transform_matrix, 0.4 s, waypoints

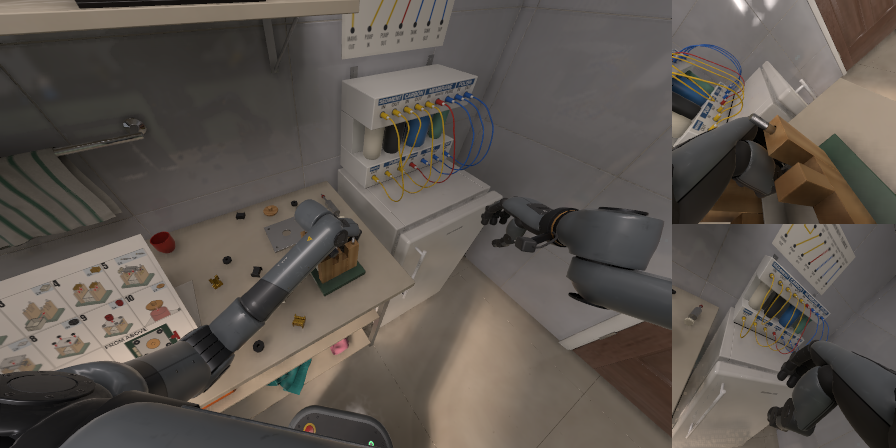R 538 -291 248, 26 3 -97, 96 14 26, 38, tips 17 19 123, 26 74 125, 6 74 124, -15 74 121. L 583 51 59, 8 6 -99, -66 75 -1, 2, tips 16 -37 124, 24 -54 126, 6 -55 124, -14 -43 56. Base. Camera 129 12 650, 68 11 -73, 16 -99 0
right matrix: -0.141 0.956 0.256 0.538 0.990 0.138 0.031 -0.291 -0.006 0.257 -0.966 0.248; gripper: 0.038; thumb: 0.017 0.019 0.123; index: 0.026 0.074 0.125; middle: 0.006 0.074 0.124; ring: -0.015 0.074 0.121
left matrix: -0.749 -0.657 0.084 0.583 -0.654 0.754 0.062 0.051 -0.104 -0.008 -0.994 0.059; gripper: 0.002; thumb: 0.016 -0.037 0.124; index: 0.024 -0.054 0.126; middle: 0.006 -0.055 0.124; ring: -0.014 -0.043 0.056
base: 0.000 0.000 0.000

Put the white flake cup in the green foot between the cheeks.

right matrix: -0.141 0.956 0.256 0.538 0.990 0.138 0.031 -0.290 -0.006 0.257 -0.966 0.248; thumb: 0.017 0.019 0.124; middle: 0.006 0.073 0.124
left matrix: -0.749 -0.657 0.084 0.583 -0.654 0.754 0.062 0.051 -0.104 -0.008 -0.995 0.059; gripper: 0.018; thumb: 0.017 -0.029 0.122; index: 0.025 -0.064 0.125; middle: 0.006 -0.063 0.124; ring: -0.014 -0.040 0.063
